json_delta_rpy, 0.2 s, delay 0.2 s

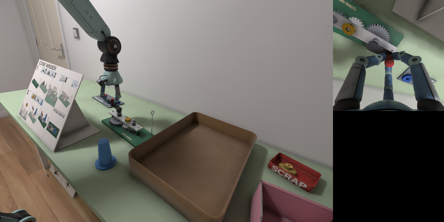R 493 -116 113, 0 1 -100, 23 97 0, 14, tips 0 -13 145, 14 8 146, -13 8 146. Base. Camera 3 -645 403, 81 40 -43, 47 -88 8

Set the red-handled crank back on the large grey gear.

{"arm": {"position": {"x": 0.1, "y": 0.0, "z": -0.3}, "grip": 0.00}}
